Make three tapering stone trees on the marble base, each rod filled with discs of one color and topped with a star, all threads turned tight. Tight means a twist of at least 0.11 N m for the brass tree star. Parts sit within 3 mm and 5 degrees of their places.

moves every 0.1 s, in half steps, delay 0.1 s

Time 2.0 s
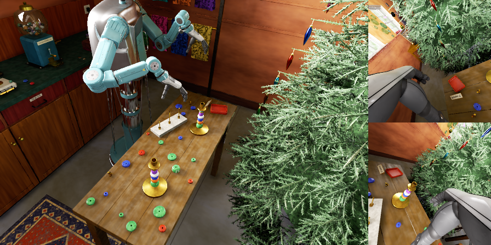C540 R496673511500600500600500498096t515488623i521606624m504606625e404640489 L528647607500600500400500502096t515512623i521394624m504394625e471650647

hold
B499497499
B497488496
B493477491
B490465487
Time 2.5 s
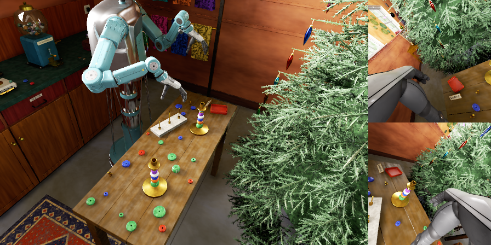C540 R493673506500600499600500496096t515488623i521606624m504606625e401640484 L527647602500600499400500504096t515512623i521394624m504394625e470650641

B487455483
B485448480
B483443478
B482440477
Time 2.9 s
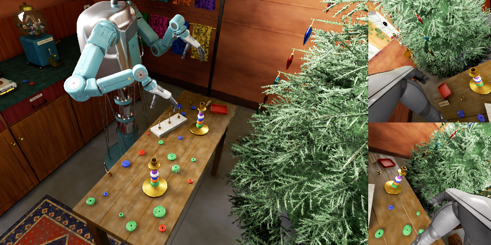C540 R479673479500600500600500491096t515488623i521606624m504606625e386640464 L518647573500600500400500509096t515512623i521394624m504394625e464650616

B481439477
B482440477
B483444479
B485450481
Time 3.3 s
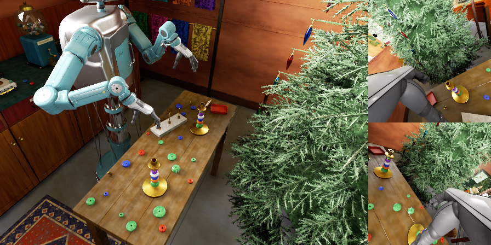C540 R460673448500600500599500484096t515488623i521606624m504606625e366640440 L505646539500600500401500516096t515512623i521394624m504394625e455650586

B488458484
B491467487
B494478491
B497490496
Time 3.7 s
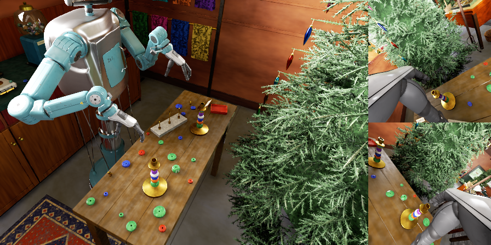C540 R448673431500600500598500480096t515488623i521606624m504606625e354640427 L497646520500600500402500520096t515512623i521394624m504394625e449650569

hold
hold
hold
hold
